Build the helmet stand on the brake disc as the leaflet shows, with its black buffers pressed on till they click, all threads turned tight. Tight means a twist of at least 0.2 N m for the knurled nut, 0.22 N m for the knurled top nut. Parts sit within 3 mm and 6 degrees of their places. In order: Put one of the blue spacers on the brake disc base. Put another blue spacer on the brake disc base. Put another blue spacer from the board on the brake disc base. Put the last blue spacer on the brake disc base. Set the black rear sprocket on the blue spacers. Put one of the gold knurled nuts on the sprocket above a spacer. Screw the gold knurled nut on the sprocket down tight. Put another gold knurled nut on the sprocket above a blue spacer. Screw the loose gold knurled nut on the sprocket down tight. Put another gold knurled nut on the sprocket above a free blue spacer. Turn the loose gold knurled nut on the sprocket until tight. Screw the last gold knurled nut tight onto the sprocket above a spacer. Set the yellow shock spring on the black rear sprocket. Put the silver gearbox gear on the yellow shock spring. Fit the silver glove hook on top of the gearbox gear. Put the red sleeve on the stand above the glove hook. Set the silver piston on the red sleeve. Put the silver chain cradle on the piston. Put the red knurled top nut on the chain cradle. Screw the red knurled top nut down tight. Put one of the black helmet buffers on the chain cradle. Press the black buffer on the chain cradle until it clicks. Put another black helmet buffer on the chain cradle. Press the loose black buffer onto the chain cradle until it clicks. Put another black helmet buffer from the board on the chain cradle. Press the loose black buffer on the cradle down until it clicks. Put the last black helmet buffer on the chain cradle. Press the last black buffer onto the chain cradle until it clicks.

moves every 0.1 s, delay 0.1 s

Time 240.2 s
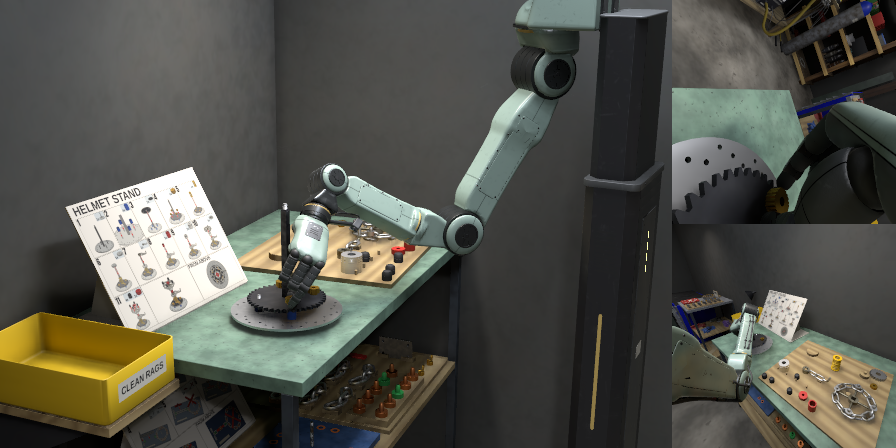C515 R477671727457590492509496400013t520533649i520578650m508553590r487548579e569653787

R500501497500529499500t502524493i504478493r500500496
R500500496500536500500t503524492i504478492m500500496
R499500497500536500500t504524492m500500496r500500497
R499500497500535500500m500500496r500500497
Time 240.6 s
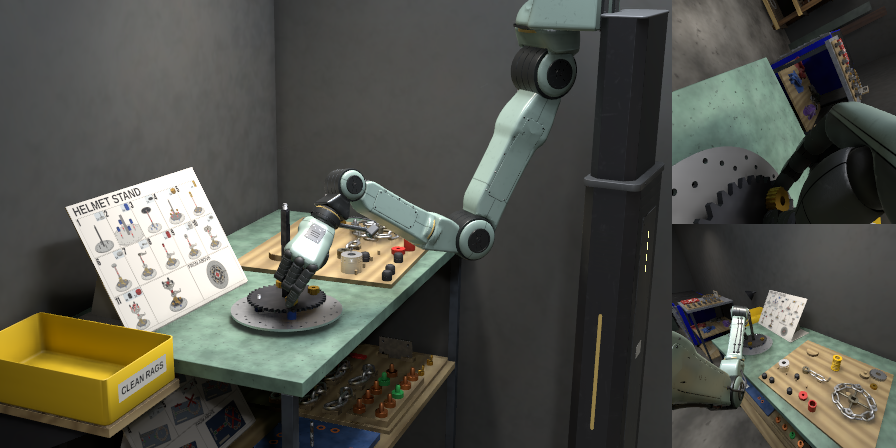C515 R477671727459591510469496405008t518536648i522574649m508553585r487549576e575655785

R499500497501535500500i502480493m500500496r500500497
R498500497501535500500t505522493i502481493m500500496r500501497
R498500498500536501500i502481494m500500496r500501497
R498500498500537501500t505521494i503483495m500500497r500501497
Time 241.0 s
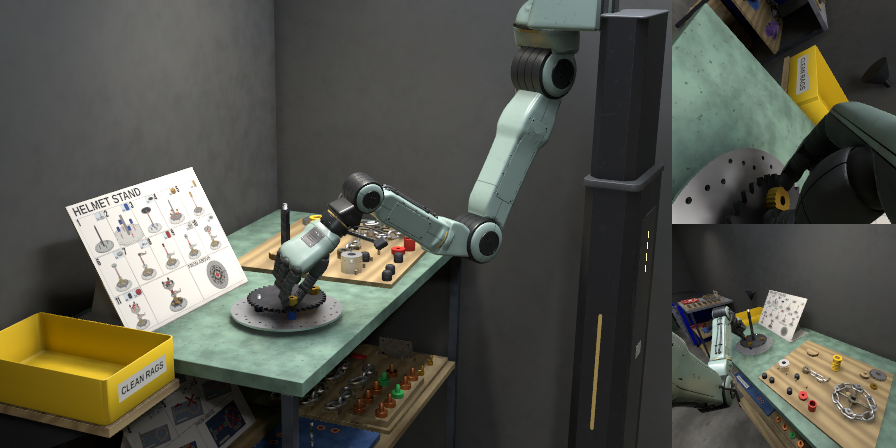C515 R477671727470591529425497433008t519537648i521575649m508553580r487549572e578655778

R497500498501539500500t504520494m500501497r500501497
R496500499501540500500t504518495i503484495
R496500499501539500500t504516495i502486495r500501498
R496500500501538500500t503514496i501488496r500502499
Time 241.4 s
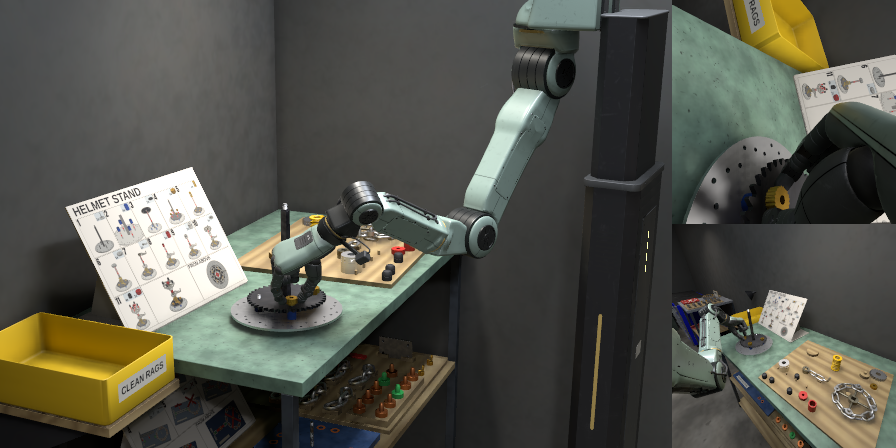C515 R477671727491591541401497485009t519537648i522575650m508554576r487550568e573648767

R497500500501535500500t503514496
R497500501501532501500t503516495i501487496
R498499501500529501500t503519494i502483495
R498499501500526500500t504520494
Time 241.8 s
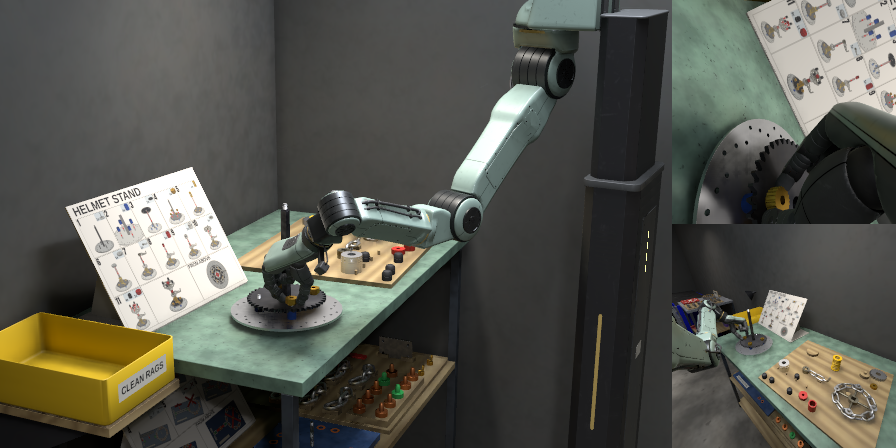C515 R476671727512591541407496536009t519537648i521575649m508554576r487552567e563635755

R498500501500523499500t504521494i503481494
R498500501500521500500t504520494i503482494
R499499502500514500500t504519494i503483494
Rt503518495i502484495
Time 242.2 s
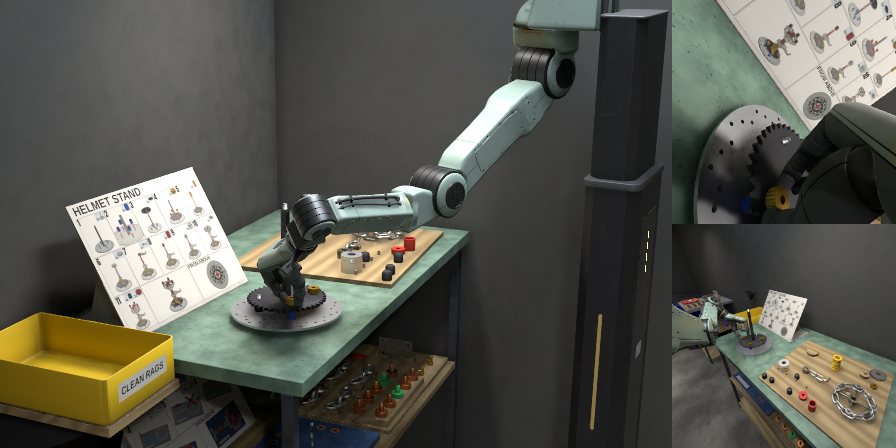C515 R476671727525591535424496565009t520537648i521575649m508554576r487552567e553620747

Rt503517495i502485495
hold
Rt502515496i502487496
R500500500500502500500t501506499i501495499
R500500501500503500500t499500500i500501500
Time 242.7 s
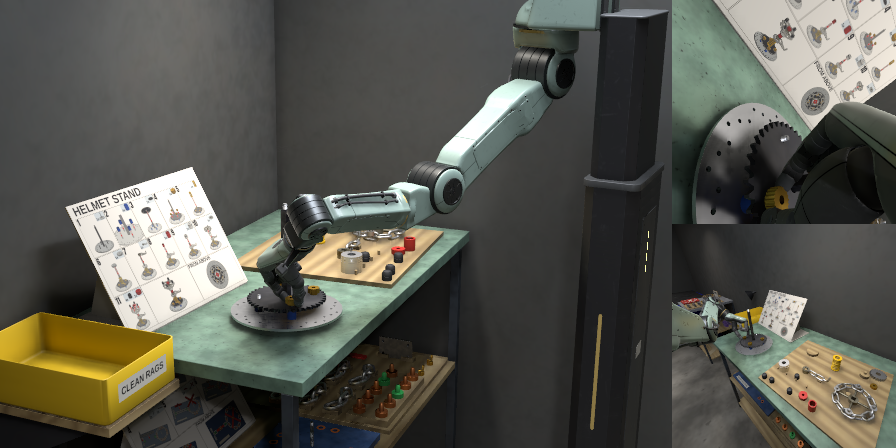C515 R476671727526590534425497566009t520537648i521575649m508554576r487552567e552618747

R500500500500496500500t500499500
R501500499500486500500
R502500499500480500500t501500500i500501500
R502500500500478501500
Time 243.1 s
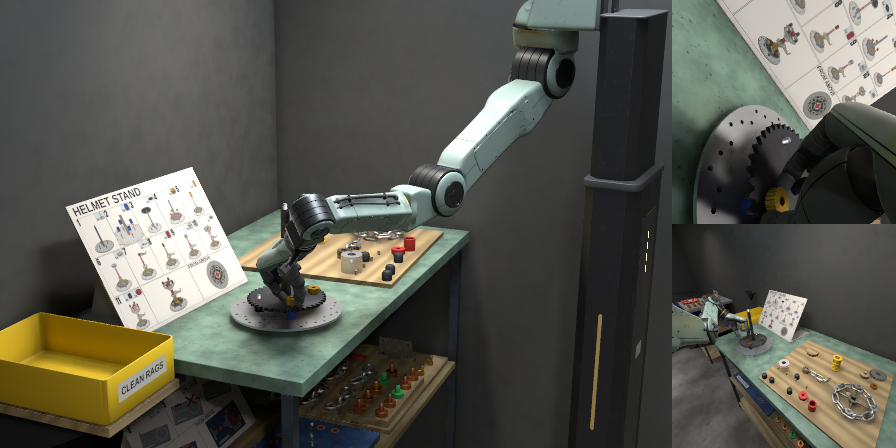C515 R476671727523590536420497560012t520534649i521577650m508554576r487552567e554621748

R503500500500475501500
R503501500500472500500t500500499
R503501500500469500500i500499500
R503500500500466500500
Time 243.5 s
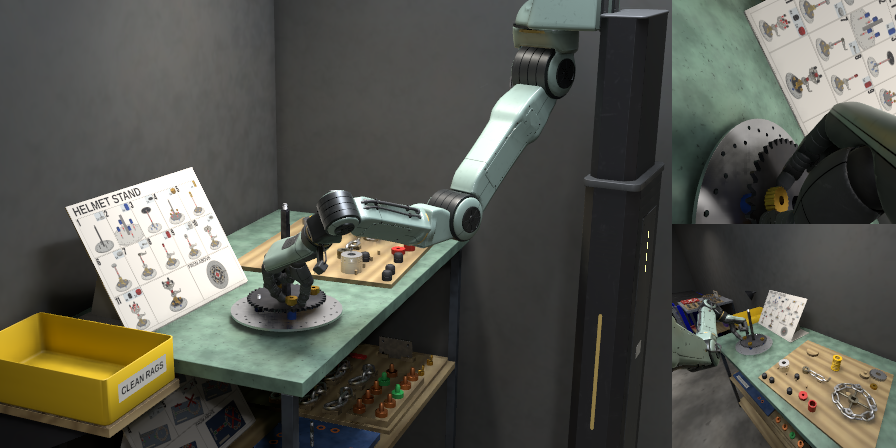C515 R476671727508591542404497526013t521534649i521577650m508554576r487552567e564637755

R504500500500464500500
R504501501500462500500
R503501502500461500500
R503500502499462500500
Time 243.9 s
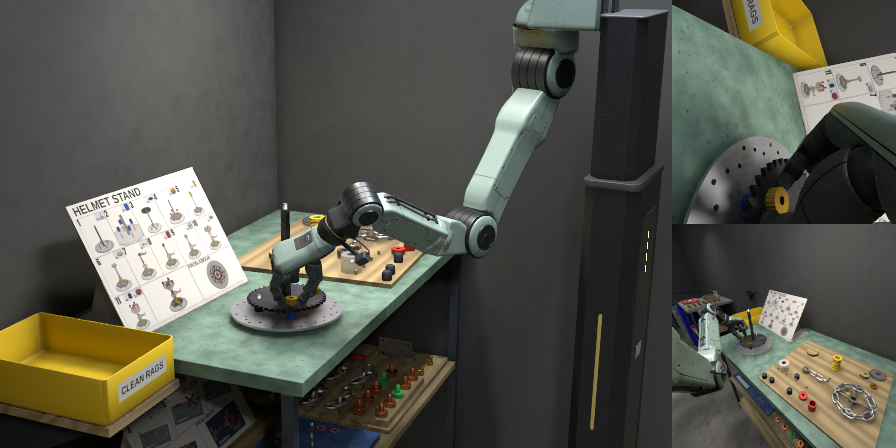C515 R477671726485590540404497472013t521534648i521577650m508554576r487552567e574649768

R502501502499464500500i500499499
R502501502499465500500
R502501503500466499500i500499499
R501501503500466499500t499498501i499503501m500499507r500498506
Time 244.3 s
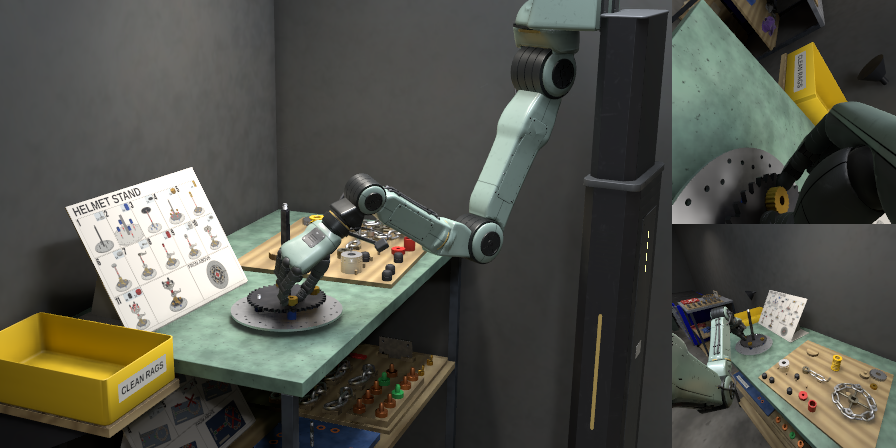C515 R477671727466590526433496426013t521534648i521577649m508554576r487552567e579655779

R501501503499465499500t499503500i500498500m500499513r500496511
R500501503499465499500t500510498i501492498m500499508r500497507
R499500503500465499500t499500500i500501500m499500507r500499506
R499500503500469498500t499500500i500501500r500500503
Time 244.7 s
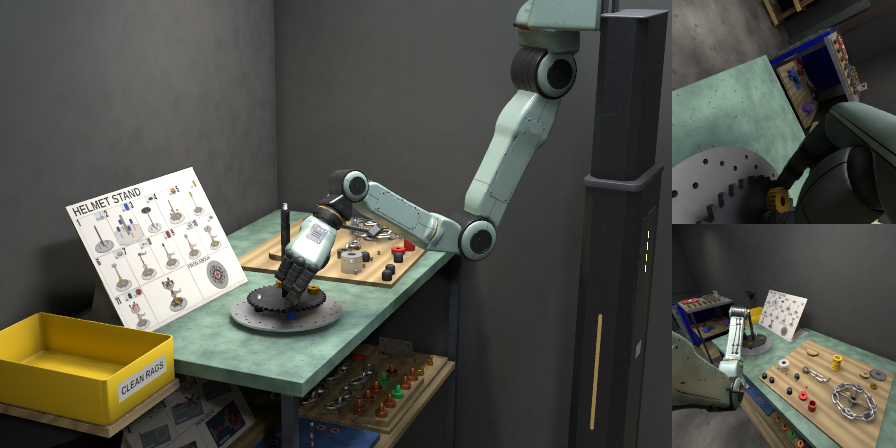C515 R478671727457590506480497402010t520535648i521576649m508552586r487549576e575655786

R499500502499480498500t500510498i501492498m500500501r500500501
R500501500499497498500t502520495i503481495m500500496r500500497
R500500498500518499500t502524492i503478493
R500500496500532499500m500500496r500500496
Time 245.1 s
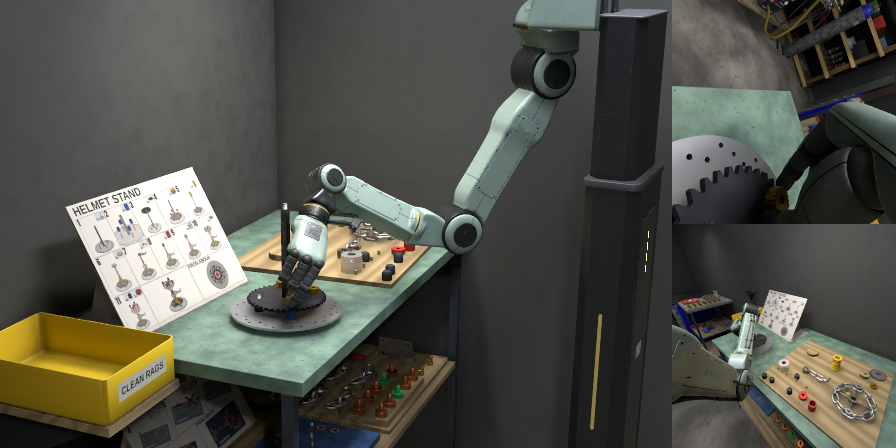C515 R477671727458590493508496400009t520536648i521576649m508552587r487549578e569653787

R500501496500536500500t503524492i504478493m500500496r500500497
R499500497500536500500i504479493m500500496r500500497
R499500497500535500500m500500496r500501497
R498501497501535500500t504522493i502481493m500500496r500501497
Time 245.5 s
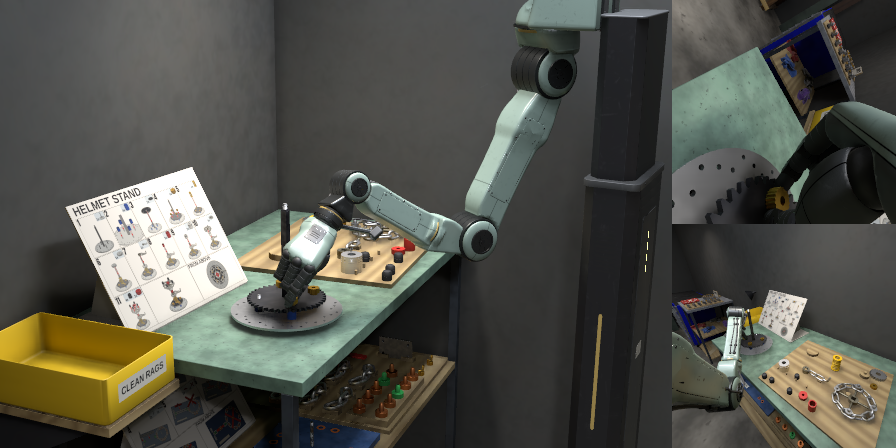C515 R477671727461591514459496409008t518537648i522575649m508552582r487549573e577656784

R498500497501535501500t504520494i501483494r500501497
R498500498501536501500t504519494i501484495m500501497r500501497
R497500498500537500500t504518495i502486496
R497500499500539500500m500501498r500501498
